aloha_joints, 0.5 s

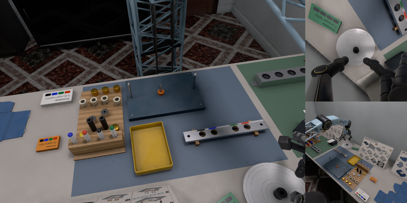R joints 9 73 18 41 -16 70 -125, 979 -36 116, -3 3 -100, -62 79 4, 42, tips 0 -34 176, 30 125 157, 0 31 178, -30 125 157. Torso joints 602. Base. Camera 1010 -391 620, -62 18 -77, 34 94 -6
[0.150, 1.266, 0.309, 0.719, -0.284, 1.220, -2.181, 0.27, 0.000, -0.034, 0.176, 0.030, 0.125, 0.157, 0.000, 0.031, 0.178, -0.030, 0.125, 0.157, 0.602, 0.000, 0.000, 0.000]

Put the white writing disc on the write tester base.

[0.144, 1.311, 0.302, 0.707, -0.292, 1.179, -2.181, 0.27, 0.000, -0.034, 0.176, 0.030, 0.125, 0.157, 0.000, 0.031, 0.178, -0.030, 0.125, 0.157, 0.603, 0.000, 0.000, 0.000]
